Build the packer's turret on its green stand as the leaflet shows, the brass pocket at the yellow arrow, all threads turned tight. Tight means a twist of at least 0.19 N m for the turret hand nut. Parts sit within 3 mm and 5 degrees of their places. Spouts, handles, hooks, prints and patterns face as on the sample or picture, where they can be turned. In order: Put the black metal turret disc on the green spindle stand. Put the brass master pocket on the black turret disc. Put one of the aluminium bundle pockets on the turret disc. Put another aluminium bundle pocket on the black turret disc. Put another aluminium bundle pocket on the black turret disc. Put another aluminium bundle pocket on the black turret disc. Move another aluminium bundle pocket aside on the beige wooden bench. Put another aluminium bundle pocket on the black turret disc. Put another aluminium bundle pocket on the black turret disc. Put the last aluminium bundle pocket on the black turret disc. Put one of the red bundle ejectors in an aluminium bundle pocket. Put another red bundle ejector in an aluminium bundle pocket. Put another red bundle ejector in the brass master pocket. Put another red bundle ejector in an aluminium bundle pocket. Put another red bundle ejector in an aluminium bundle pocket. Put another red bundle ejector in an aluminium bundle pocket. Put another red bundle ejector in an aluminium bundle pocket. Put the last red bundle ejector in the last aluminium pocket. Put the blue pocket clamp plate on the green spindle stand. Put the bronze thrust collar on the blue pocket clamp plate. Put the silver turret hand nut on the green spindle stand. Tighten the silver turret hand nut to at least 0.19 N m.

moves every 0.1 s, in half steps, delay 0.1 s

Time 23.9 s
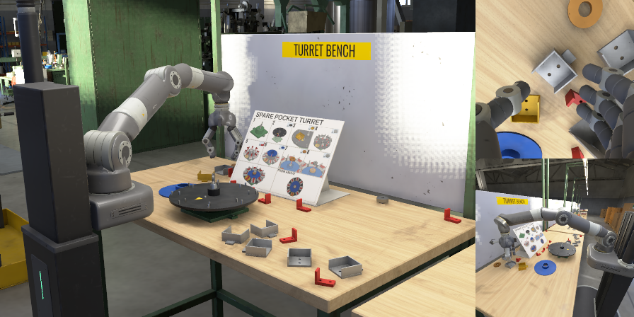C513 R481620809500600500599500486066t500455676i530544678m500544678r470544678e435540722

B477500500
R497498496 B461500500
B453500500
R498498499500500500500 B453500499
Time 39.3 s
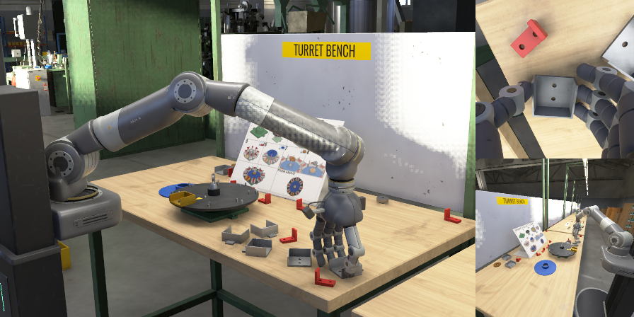C513 R553634565500600500463500593056t500459677i530534678m500538679r470538679e467536605

Rt500510497i500501499m500497498r500497498
R500498500t500511497m500495499r500495499
R500486500t500511498i500495500m500491499r500492499
R499470502
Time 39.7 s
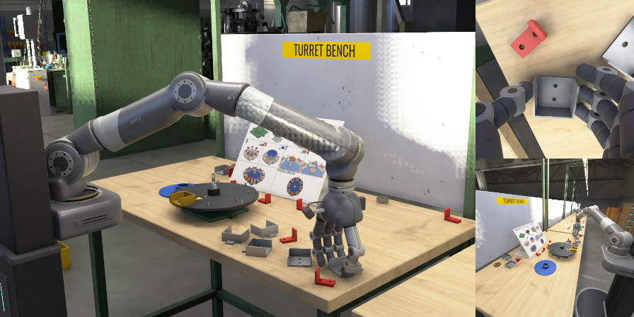C513 R553634565500600500463500593056t500461675i530535677m500540678r470539678e467536605

R493452510500498500500m500490499r500491499
R481440520500496500500
R461446543500490500500t500511498e467434537
R443458563500482500500e452418548
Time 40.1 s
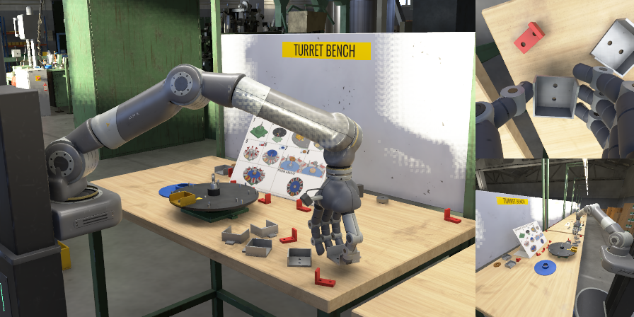C513 R551625567500600500462500593055t500461676i530531677m500539678r470539678e464530607

R431470578502476501500
R426478580501474503500e434420526
R426484580499472502500
R428484581499470502500
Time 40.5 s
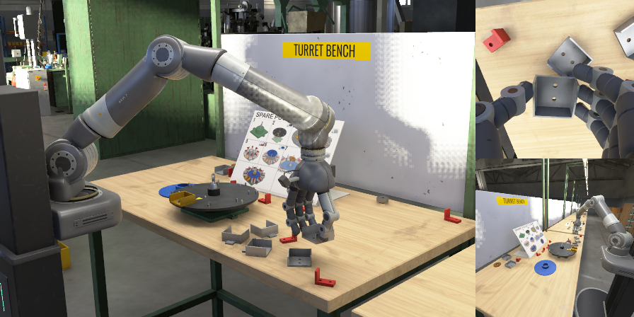C513 R537618582501600500448500585055t500461676i530531677m500539678r470539678e451512615

R427484582501468503500
R428484581501466503500
R429482579502466501500
R428482581502466501500
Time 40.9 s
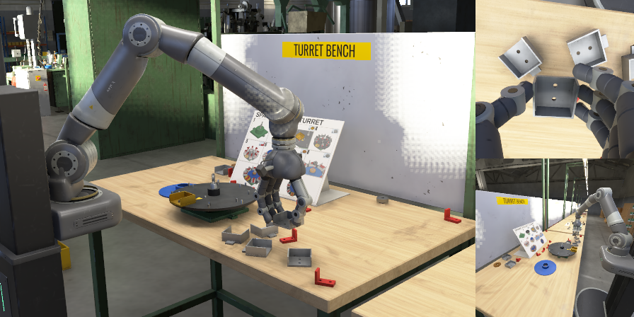C513 R521615600500600500429500570055t500461676i530531677m500539678r470539678e436499621

R428484581501466503500
R428484581501466503500
R429484579501468503500e436472498
R428482581501468503500e437476487
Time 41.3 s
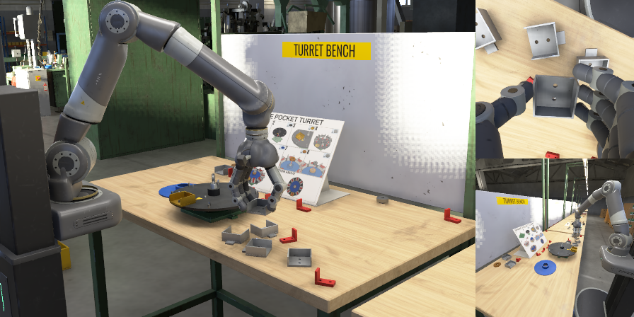C513 R505611618500600500413500549055t500461676i530531677m500539678r470539678e421490624

R429482579501468503500e438478490
R429484579501470503500e443482495
R433486574502474501500e448486497
R438486568502478501500e453488500
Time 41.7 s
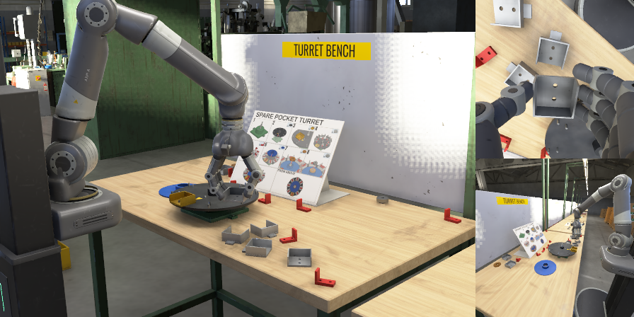C513 R489607635500600500404500527055t500461676i530531677m500539678r470539678e407485623

R439492566501480503500e460492505
R441504567501480503500
R453522555502484501500
R473538533502492501500
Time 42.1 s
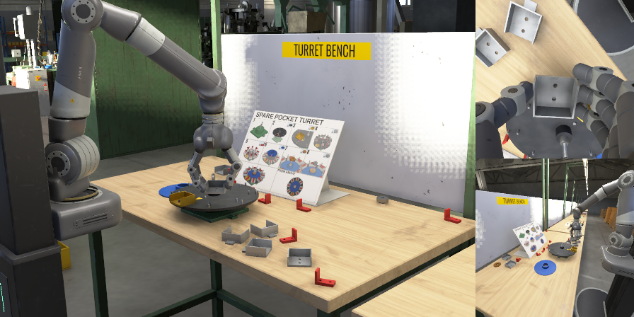C513 R476606650500600500401500510055t500461676i530531677m500539678r470539678e397483624

R488544512
R496536503502498501500
R499520502502498501500
R500506500
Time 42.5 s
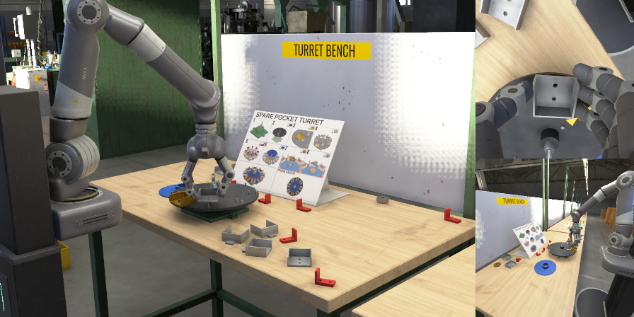C513 R472615654499600500400499506055t500461676i530531677m500539678r470539678e401484624

hold
hold
hold
R500500500
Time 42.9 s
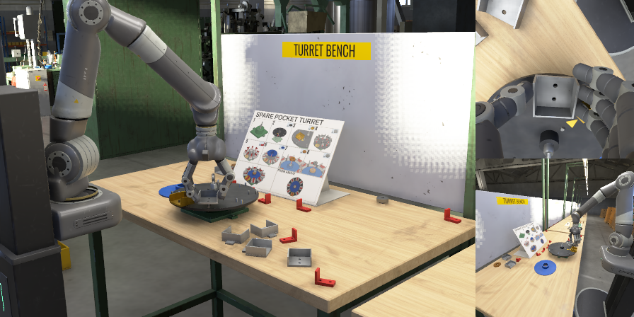C513 R472615654499600501400499506055t500461676i530531677m500539678r470539678e402484624

R500500500500502500500
R500504500
R500506500
R500508500
R500510500
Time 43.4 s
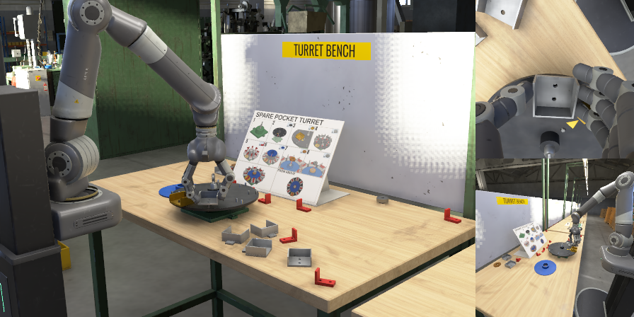C513 R472616654499600501400499507055t500461676i530531677m500539678r470539678e403484624

R500512500
R500512500
R500510500
R500506500
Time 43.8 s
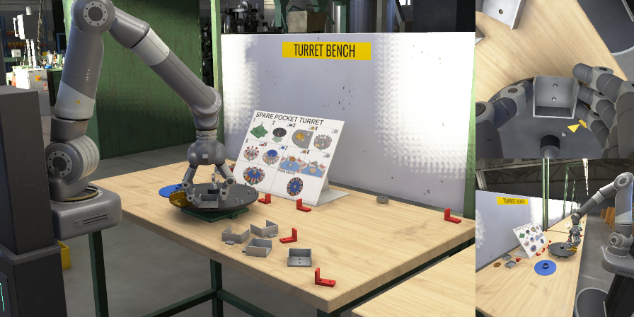C513 R472619654499600501400499507055t500461676i530531677m500539678r470539678e405485623

hold
hold
R500500500498500499500t500506499m500494499r500495499
R500498500t500501500m500499500r500499500
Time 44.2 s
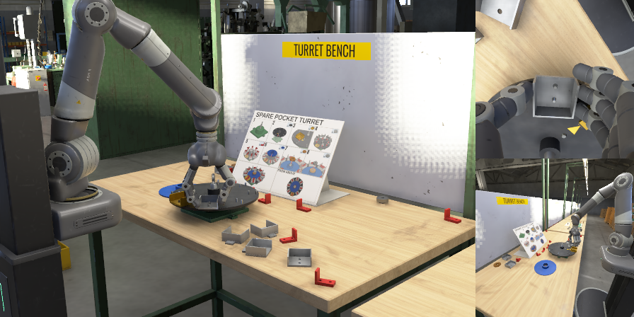C513 R472620654499600501400499507055t500461676i530531677m500539678r470539678e405485623

Rt500499500i500501500m500501500r500501500
R500494500t500498500i500503500m500503500r500503500
R500484500t500497500i500505500m500504500r500504500
R500472500t500495500i500508500m500505500r500505500
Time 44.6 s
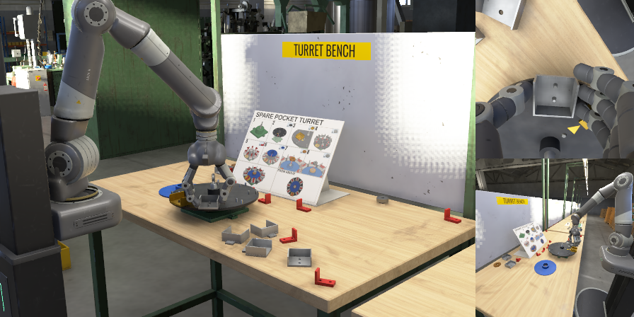C513 R472619654499600500400499507059t500459676i530533677m500542678r470541678e405485624

R503456495i500509500m500503500r500502500
R511446486500504500500m500500499
R533466460500514500500i500504501m500499500
R555494433500522500500m500499500
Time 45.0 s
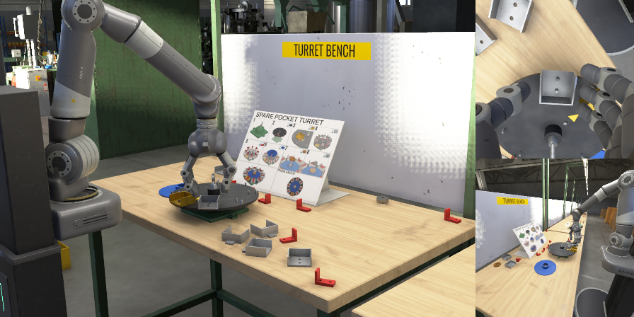C513 R474609652500600500400500509066t500455676i530542677m500544678r470544678e398483625

R566514419500530500500i500501500
R566520419500534500500
R555530431500532500500e557516465
R545542444498528499500
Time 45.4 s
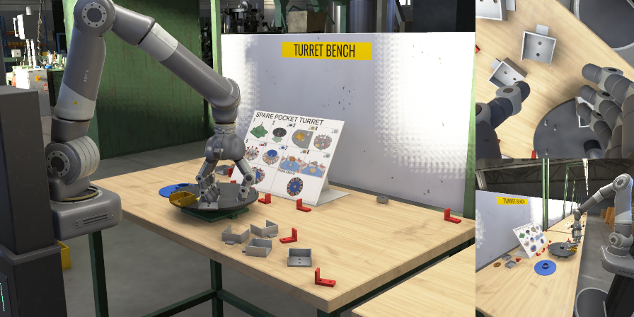C513 R487612635499600500405499532066t500455676i530543678m500544678r470544678e407485620

R526550464499522497500
R511552486499514497500
R502542496
R502530501498502499500
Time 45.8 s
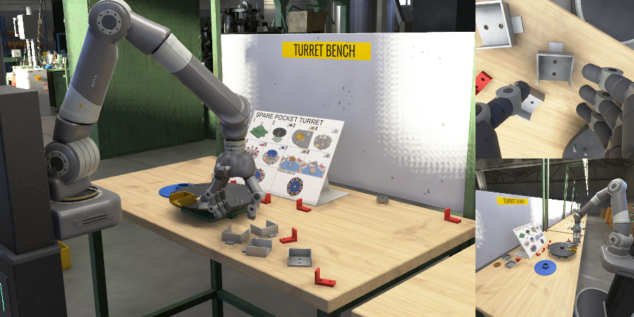C513 R492623629499600500411499545066t500454676i530543678m500544678r470544678e418489614

R499514502
hold
hold
R500500500
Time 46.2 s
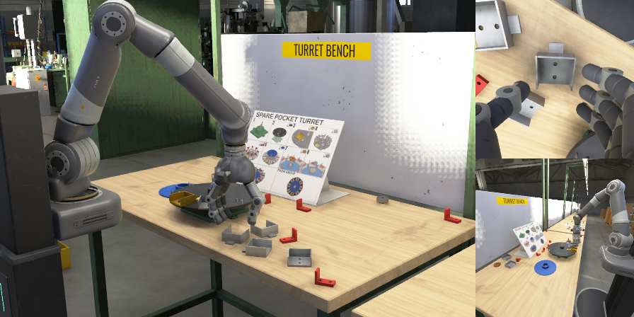C513 R492625629500600500411500545066t500454676i530543678m500544678r470544678e420490614

R500504500
R500524500
R500544500
R500542500
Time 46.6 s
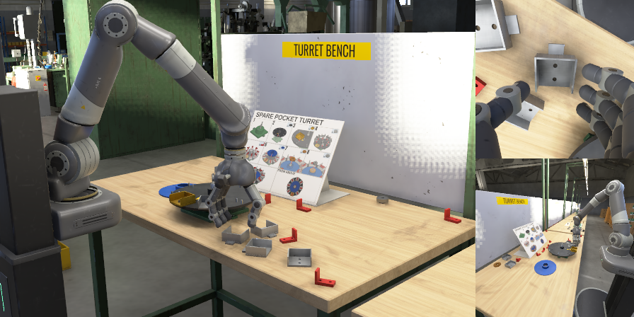C513 R492629629500600500411500545066t500454676i530543678m500544678r470544678e422491614

R500526500
R500510500
hold
hold
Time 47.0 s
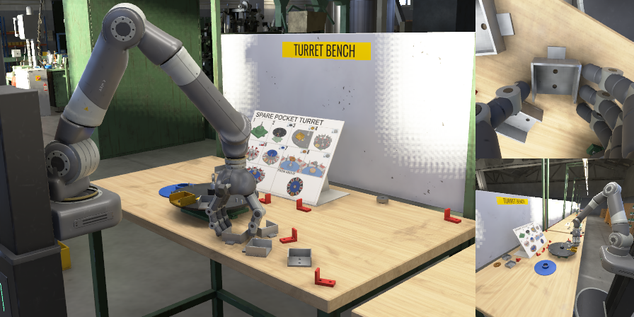C513 R492634629500600500411500545066t500454676i530543678m500544678r470544678e426493613

hold
Rt500508500i500492500m500492500r500491500
Rt500512500i500488500m500488500r500488500
Rt500512500i500489500m500488500r500489500
Rt500502500i500501500m500500499r500501500
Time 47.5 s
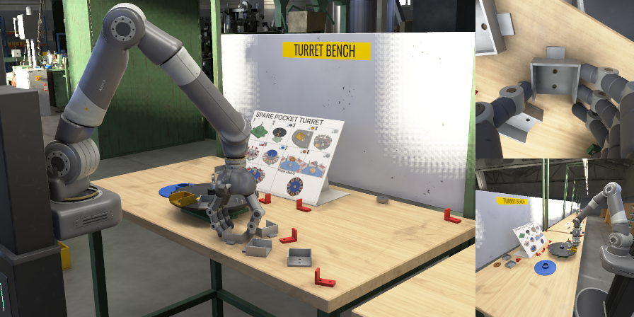C513 R492634629500600500411500545056t500459676i530538678m500538679r470535678e426493613

Rt500506498i500499499m500499499r500502499
Rt500511497i500496499m500496499r500500499
R500492500m500494499
R500480500t500512497i500491498m500490498r500496499
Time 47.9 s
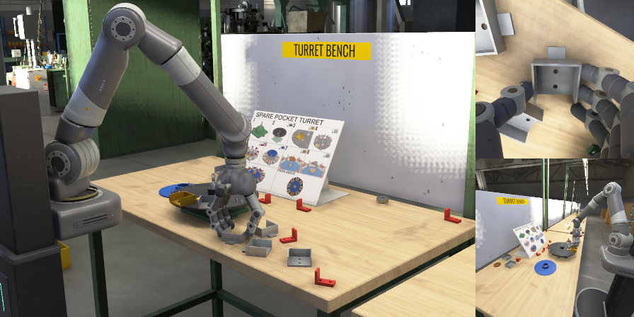C513 R492634629500600500411500545056t500461676i530539678m500540678r470535678e426493613

R503462504501502498500t500511498
R510442511500506500500
R521438526500514500500i500491499
R538450541500526500500
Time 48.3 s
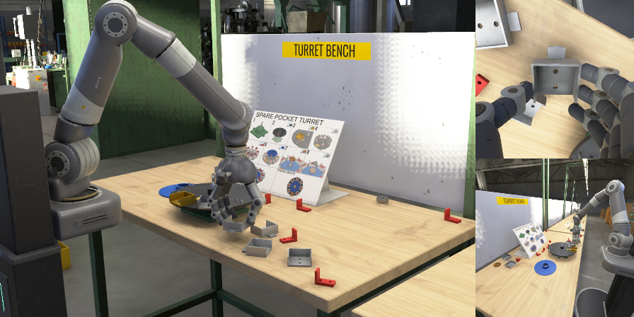C513 R494624630500600500412500548055t500461676i530539678m500539678r470532677e421491614

R548464552499536502500
R547474554501538503500
R541480553500538500500
R535482552500538500500
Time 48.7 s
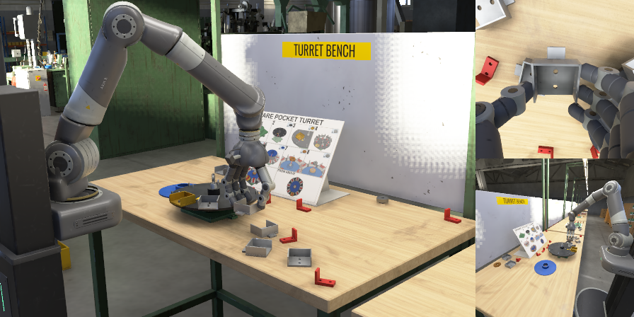C513 R504617641499600500428499569055t500461676i530539678m500539678r470531677e424492618

R529482554500538500500
R525482554500538500500
R518482555500536500500
R512482557500536500500
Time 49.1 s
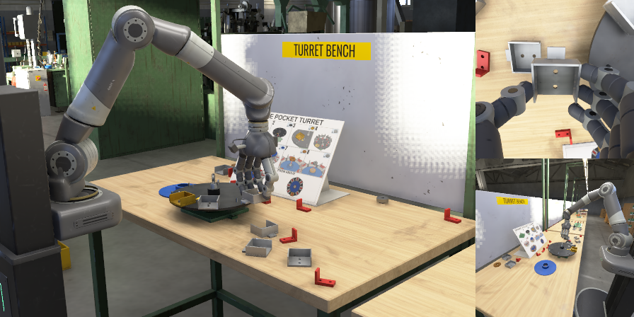C513 R510613653499600500451500587055t500461676i530539678m500539678r470531677e429494623

R510482558500538500500
R504482560501538498500
R501482563501536498500
R495480566502536501500
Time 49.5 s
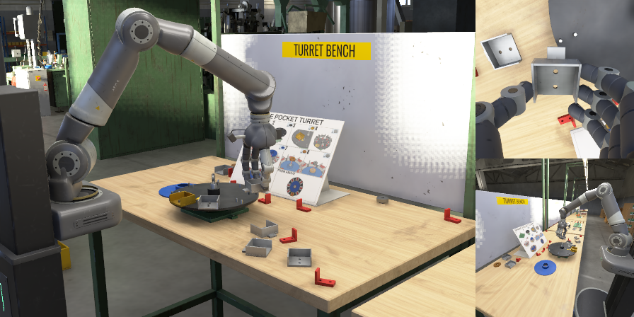C513 R511609666499600500478500598055t500461676i530539678m500539678r470531677e431496629

R491484569502536501500
R486494571500534500500
R486512560500528500500
R492536539500518500500
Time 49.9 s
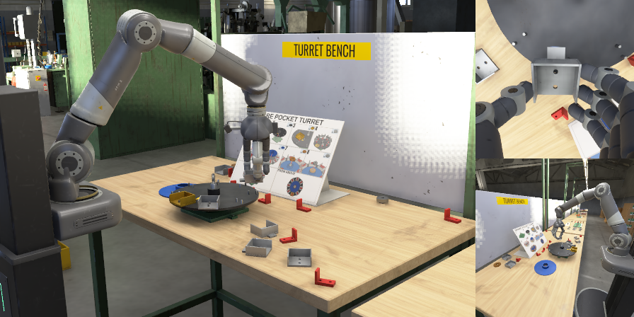C513 R509607682499600501505500600055t500461676i530539678m500539678r470531677e431496636

R498544517502510501500
R498538504
R498522499
hold
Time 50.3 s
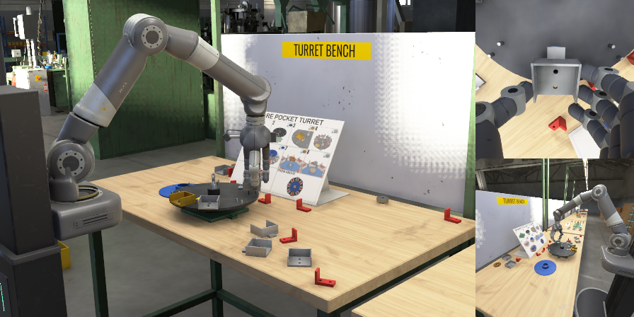C513 R508615685498600501512499599055t500461676i530539678m500539678r470531677e435499639

R500500500
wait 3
R499502502
R499504502
R497506501
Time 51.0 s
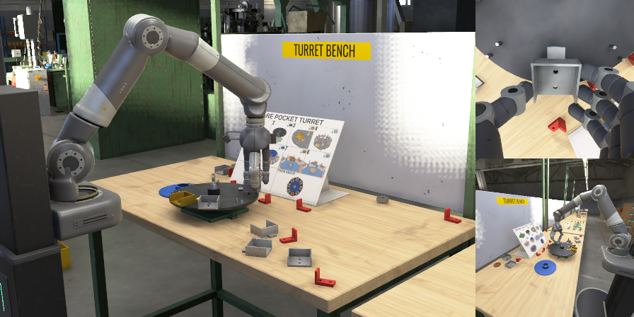C513 R508616685499600501511499599055t500461676i530539678m500539678r470531677e435499639

R498508499
R500510500
R502510501
R500510500
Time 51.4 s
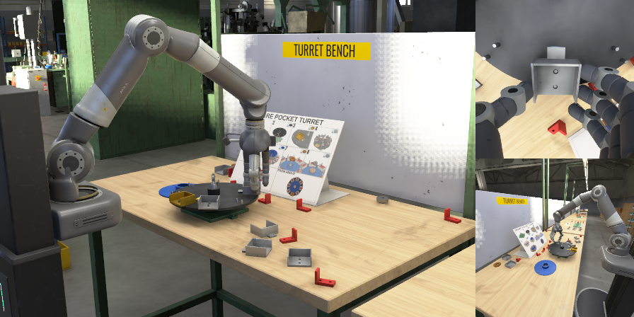C513 R508618685498600501511499599055t500461676i530539678m500539678r470531677e436500639

R500510500
R500506500
R500502500
hold
